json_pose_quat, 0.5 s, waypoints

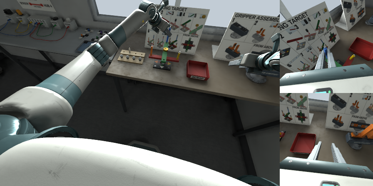R 686 -403 157, 71 -4 -71, -6 -100 0, 44. L 880 -8 178, 55 -51 -66, -68 -73 -1, 10. Base. Camera 124 14 567, 53 13 -84, 23 -97 0
{"right": {"position": [0.686, -0.403, 0.157], "rotation": [0.010, 0.924, -0.030, 0.382], "gripper": 0.044}, "left": {"position": [0.880, -0.008, 0.178], "rotation": [0.149, 0.847, -0.336, 0.384], "gripper": 0.010}, "base": [0.000, 0.000, 0.000]}

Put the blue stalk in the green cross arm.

{"left": {"position": [0.880, -0.009, 0.168], "gripper": 0.000}}
